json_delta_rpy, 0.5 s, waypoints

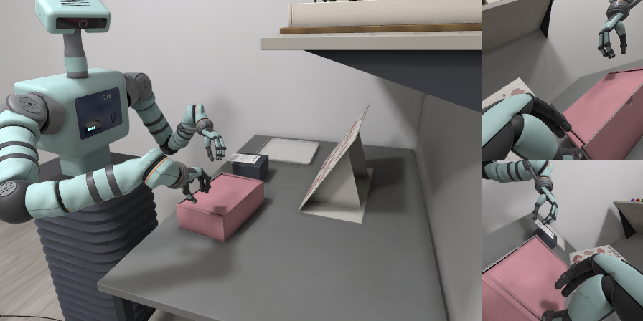R 507 -112 139, 5 30 -95, 18 93 31, 30, tips 12 18 104, 18 60 105, 3 60 105. L 416 161 128, 27 -36 -89, -87 30 -39, 23, tips 13 -21 104, 18 -56 105, 3 -57 105. Base. Camera 951 -812 578, -38 84 -39, 92 40 -3

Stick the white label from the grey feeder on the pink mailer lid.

{"right": {"position": {"x": 36.2, "y": 27.7, "z": 12.1}, "rotation": {"roll": -18.1, "pitch": 2.7, "yaw": -4.9}, "thumb": {"thumb_x": 0.2, "thumb_y": 0.0, "thumb_z": 0.4}, "index": {"index_x": 0.0, "index_y": 0.4, "index_z": -0.2}, "middle": {"middle_x": -0.2, "middle_y": -0.1, "middle_z": -0.1}}, "left": {"position": {"x": -65.2, "y": 137.9, "z": -6.2}, "rotation": {"roll": -23.1, "pitch": -11.2, "yaw": 11.8}, "grip": 0.27, "thumb": {"thumb_x": 0.0, "thumb_y": -1.1, "thumb_z": 0.4}, "index": {"index_x": 0.5, "index_y": -0.9, "index_z": 0.3}, "middle": {"middle_x": 0.0, "middle_y": 0.4, "middle_z": 0.4}}, "base": {"forward": -0.1, "left": -0.2, "turn_left": 0.0}}
